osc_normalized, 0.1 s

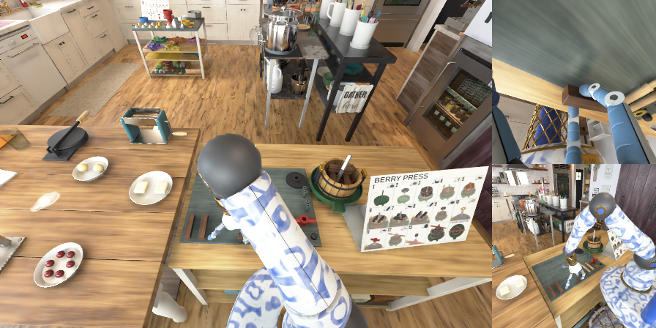R 349 174 42, -18 -22 -96, 11 -97 20, 88, tips 0 -117 122, 18 8 148, -16 9 148. Base. Camera 19 153 795, 68 1 -74, 2 -100 0

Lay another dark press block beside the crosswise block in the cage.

[0.051, -0.088, 0.064, -0.011, -0.004, -0.013, -0.02, 0.000, 0.000, 0.000, 0.000, 0.000, 0.000, 0.000, 0.000, 0.000, 0.000, 0.000, 0.000]
